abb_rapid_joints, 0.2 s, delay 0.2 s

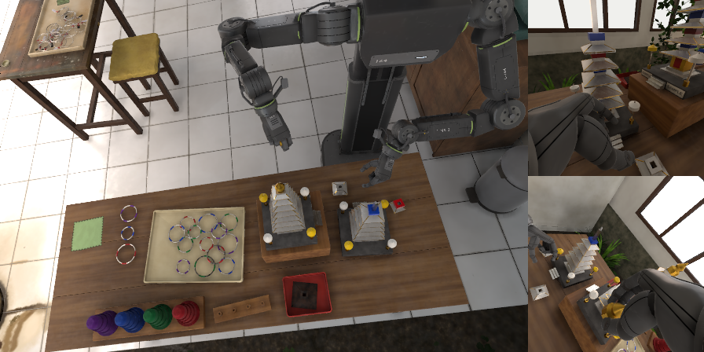R joints 126 107 -110 129 94 -71 -3, 372 -373 1172, 0 0 -100, 89 45 0, 18, tips 13 23 104, 19 53 105, 5 54 105, -9 36 47, -18 35 43. L joints 40 22 -86 110 -1 -57 113, 398 -115 934, 0 -64 -76, -100 0 1, 29, tips 13 -11 105, 12 -68 105, 6 -36 62, -8 -34 56, -18 -32 50. Torso joints 844. Base. Camera 892 -304 2073, -41 -13 -90, -1 99 -14
T_ROB_R: MoveAbsJ [126.2,107.0,-109.8,128.7,93.5,-71.2,-2.8], vmax, fine, tool0;
T_ROB_R: g_MoveTo 17.9;
T_ROB_R: Set_thumb [13.0,23.1,104.2];
T_ROB_R: Set_index [19.3,53.2,104.5];
T_ROB_R: Set_middle [4.7,54.0,104.5];
T_ROB_R: Set_ring [-8.9,36.0,46.6];
T_ROB_R: Set_little [-18.3,35.0,42.7];
T_ROB_L: MoveAbsJ [39.5,21.9,-85.7,110.3,-0.9,-57.3,112.5], vmax, fine, tool0;
T_ROB_L: g_MoveTo 28.6;
T_ROB_L: Set_thumb [12.5,-11.0,104.5];
T_ROB_L: Set_index [12.2,-67.9,105.4];
T_ROB_L: Set_middle [5.6,-36.5,62.0];
T_ROB_L: Set_ring [-8.4,-33.9,55.7];
T_ROB_L: Set_little [-17.6,-32.5,50.0];
Set_torso [844.3];
Set_base [0.0,0.0,0.0];

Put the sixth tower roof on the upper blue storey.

T_ROB_R: MoveAbsJ [126.2,107.0,-109.9,128.8,93.4,-71.0,-2.7], vmax, fine, tool0;
T_ROB_R: g_MoveTo 2.9;
T_ROB_R: Set_thumb [13.9,35.0,101.4];
T_ROB_R: Set_index [18.4,47.4,102.7];
T_ROB_R: Set_middle [4.6,48.2,102.8];
T_ROB_R: Set_ring [-9.1,36.3,46.3];
T_ROB_R: Set_little [-17.8,34.5,43.1];
T_ROB_L: MoveAbsJ [32.9,14.6,-88.2,95.7,-11.4,-49.9,116.7], vmax, fine, tool0;
T_ROB_L: g_MoveTo 28.5;
T_ROB_L: Set_thumb [12.6,-11.7,104.6];
T_ROB_L: Set_index [12.2,-68.0,105.4];
T_ROB_L: Set_middle [5.6,-36.5,62.1];
T_ROB_L: Set_ring [-8.4,-34.0,55.7];
T_ROB_L: Set_little [-17.4,-32.4,49.9];
Set_base [0.1,-0.2,0.0];
